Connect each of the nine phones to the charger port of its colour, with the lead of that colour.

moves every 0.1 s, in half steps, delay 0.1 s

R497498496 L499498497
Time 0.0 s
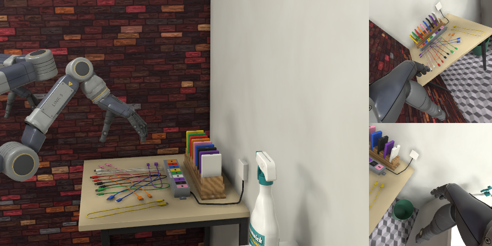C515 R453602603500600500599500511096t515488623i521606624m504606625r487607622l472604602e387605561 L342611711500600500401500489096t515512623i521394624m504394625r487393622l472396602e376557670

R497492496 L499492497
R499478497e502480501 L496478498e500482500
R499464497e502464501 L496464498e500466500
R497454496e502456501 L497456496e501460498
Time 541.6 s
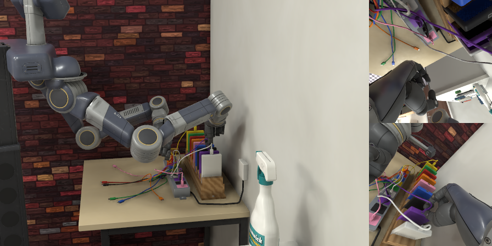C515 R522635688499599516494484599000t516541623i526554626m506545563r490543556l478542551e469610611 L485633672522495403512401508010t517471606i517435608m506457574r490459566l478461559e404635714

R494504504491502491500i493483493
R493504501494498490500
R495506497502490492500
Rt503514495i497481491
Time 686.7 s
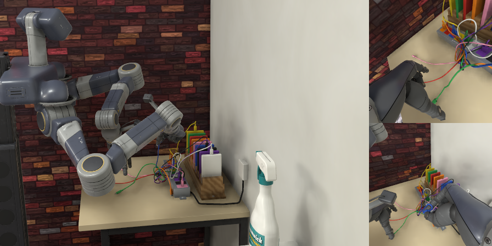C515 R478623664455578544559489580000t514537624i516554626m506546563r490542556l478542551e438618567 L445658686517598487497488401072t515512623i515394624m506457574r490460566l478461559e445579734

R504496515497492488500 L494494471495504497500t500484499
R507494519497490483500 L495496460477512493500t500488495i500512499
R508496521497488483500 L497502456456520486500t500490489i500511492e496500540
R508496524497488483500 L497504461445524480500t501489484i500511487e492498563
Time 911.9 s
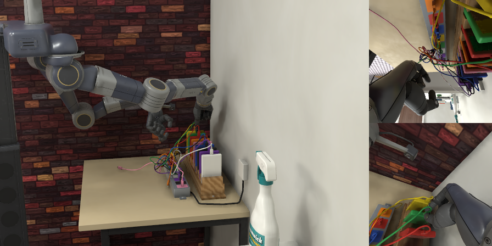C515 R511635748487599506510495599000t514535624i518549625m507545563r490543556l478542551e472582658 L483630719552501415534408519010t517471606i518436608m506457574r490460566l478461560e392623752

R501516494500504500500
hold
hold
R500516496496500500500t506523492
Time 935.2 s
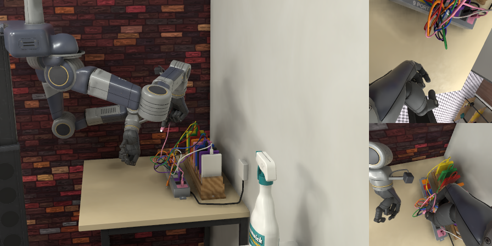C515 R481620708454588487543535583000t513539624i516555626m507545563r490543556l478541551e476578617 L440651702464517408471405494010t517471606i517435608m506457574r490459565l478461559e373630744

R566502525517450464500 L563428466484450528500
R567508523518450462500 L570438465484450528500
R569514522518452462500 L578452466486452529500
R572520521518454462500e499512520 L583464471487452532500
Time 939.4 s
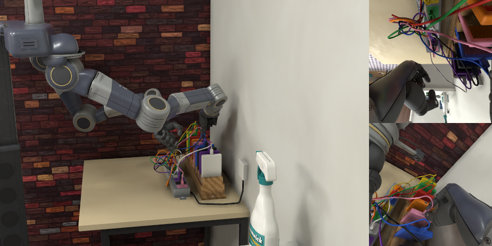C515 R516634718490598516495484599000t513539624i517555626m507545563r490543556l478541551e473590628 L494630689563501422531408524010t517471606i517435608m506457574r490459565l478461559e396623744

R496508498t504516494
R496508498498502499500
R498510499498502499500
R498510499500502500500
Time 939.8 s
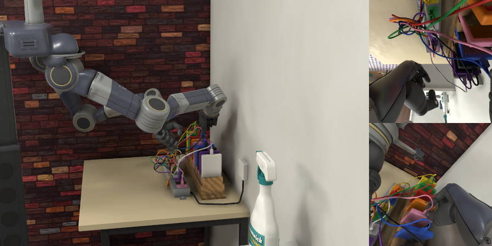C515 R516634718491598516496484599000t512541624i518555626m507545563r490543556l478542551e473591628 L494630689563501422531408524010t517471606i517435608m506457574r490459565l478461559e396623744

R498510499500502500500
hold
hold
R496510498498508499500
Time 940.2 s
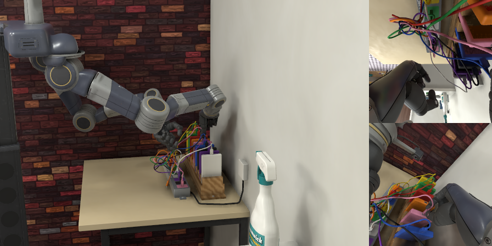C515 R516634718491598516497483599000t512541624i518556626m507545563r490543556l478542551e473591627 L494630689563501422531408524010t517471606i517435608m506457574r490459565l478461559e396623744

R496510498498516499500e497504483
R495510497499518502500
R495510497499518502500
R496510498500518500500
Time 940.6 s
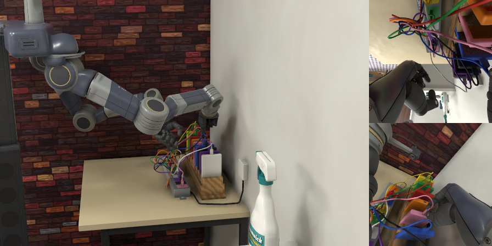C515 R516634718492598517506483598000t512541623i518556626m507545563r490543556l478542551e472591624 L494630689563501422531408524010t517471606i517435608m506457574r490459565l478461559e396623744

R496510498498516499500
hold
hold
R498510499499502502500
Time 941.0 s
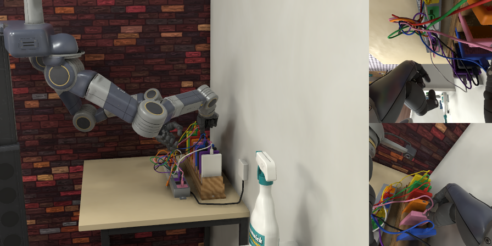C515 R516634718494598518516484597000t512541623i518556626m507545563r490543556l478542551e471593621 L494630689563501422531408524010t517471606i517435608m506457574r490459565l478461559e396623744

hold
hold
R497510496498502499500t505515495i502482493
R497512496498504499500i502482492
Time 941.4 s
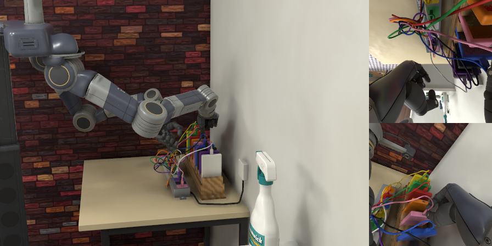C515 R516634718494598518518483597000t512541623i518556626m507545563r490543556l478542551e471593621 L494630689563501422531408524010t517471606i517435608m506457574r490459565l478461559e396623744

R497512496498504499500t505515494
R496512498497504501500i498482492
R496512498497504501500
R496512498
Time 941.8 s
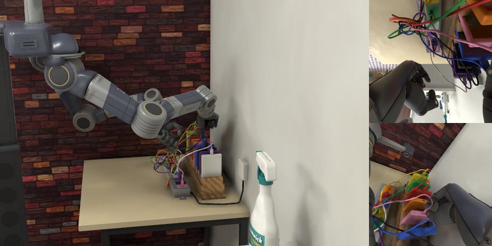C515 R516635717495598517521484597000t512544623i522555626m507545563r490543556l478542551e471593620 L494630689563501422531408524010t517471606i517435608m506457574r490459565l478461559e396623744

R496514498496502498500
R496514498496502500500
hold
hold
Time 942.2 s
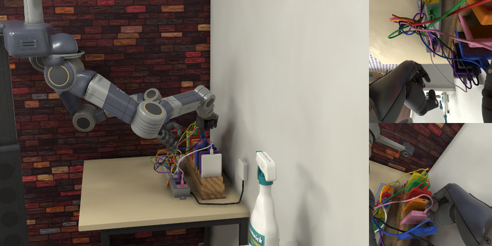C515 R516635717496599517523485596000t511544622i521556626m507545563r490543556l478542551e471593620 L494630689563501422531408524010t517471606i517435608m506457574r490459565l478461559e396623744

R498514499498506499500
R498514499498514499500
R499514497497516501500
R499512497497516501500e500498491
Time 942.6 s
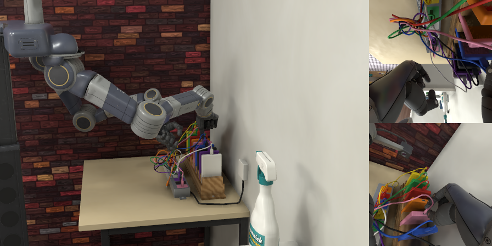C515 R516635717497599517528485595000t511544622i521555626m507545563r490543556l478542551e470593619 L494630689563501422531408524010t517471606i517435608m506457574r490459565l478461559e396623744

R499512497498514499500e500498491
R499512497500510500500
R499512497499506502500
hold
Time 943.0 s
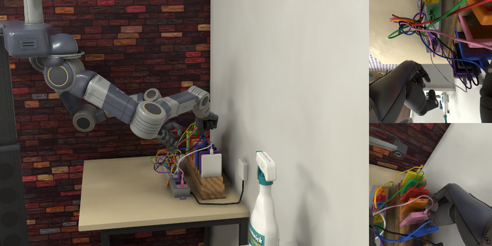C515 R516635717498598517537485592000t511545622i521555626m507545563r490543556l478542551e470593617 L494630689563501422531408524010t517471606i517435608m506457574r490459565l478461559e396623744

hold
R499510497t506511497i498483493
R497508496t506509497i498484493
R497506496498500499500t506508498i498485494
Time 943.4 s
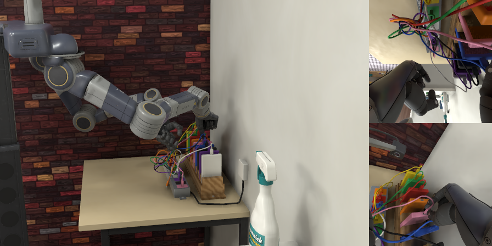C515 R516635717498598517538485591000t510545622i521555626m507545563r490543556l478542551e470593617 L494630689563501422531408524010t517471606i517435608m506457574r490459565l478461559e396623744

R499504497t507508498i500486495
R498502499t507508498i500487495
R498502499
R498502499t508509498
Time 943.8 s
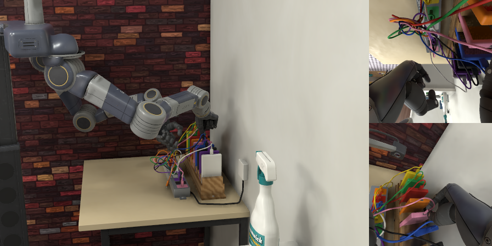C515 R516635717498599517538485591000t508542623i517555626m507545563r490543556l478542551e470592617 L494630689563501422531408524010t517471606i517435608m506457574r490459565l478461559e396623744

Ri502488496
Rt508510497i502489496
hold
hold
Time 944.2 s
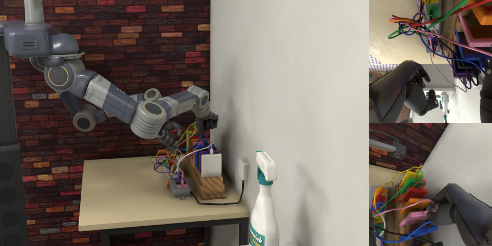C515 R516635717498599517538485591000t508541624i516554626m507545563r490543556l478542551e470592617 L494630689563501422531408524010t517471606i517435608m506457574r490459565l478461559e396623744

R497502501495488497500t507510497
R495502502491476496500
R496502503489470495500
R496502505487468494500t507509498i501490497
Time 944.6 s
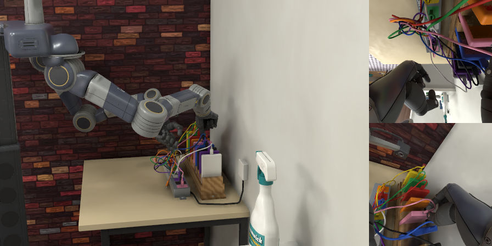C515 R516635717498599514530488595000t509540624i517554626m507545563r490543556l478542551e471591618 L494630689563501422531408524010t517471606i517435608m506457574r490459565l478461559e396623744

R496502505487468494500
R496504503489468495500
R495504502488468497500
R495504502490470497500e512478535
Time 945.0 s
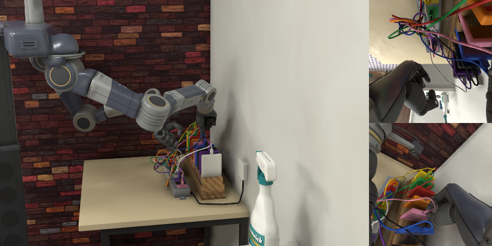C515 R516635718500600505507495600000t509539624i516554626m507545563r490543556l478542551e474588625 L494630689563501422531408524010t517471606i517435608m506457574r490459565l478461559e396623744

R497504501494482499500
hold
hold
R496504498500502500500t506512497i502489496
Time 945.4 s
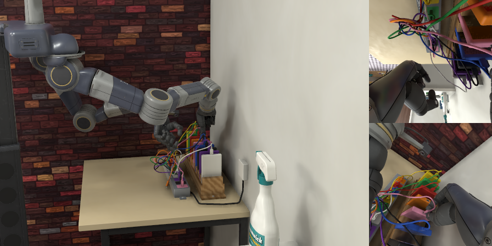C515 R516635718501600501493500600000t510539624i516554626m507545563r490543556l478542551e476585629 L494630689563501422531408524010t517471606i517435608m506457574r490459565l478461559e396623744

R498506499500506500500t506513496i502488495
R498508499498506499500t506514496
R496508498498506499500
R496510498
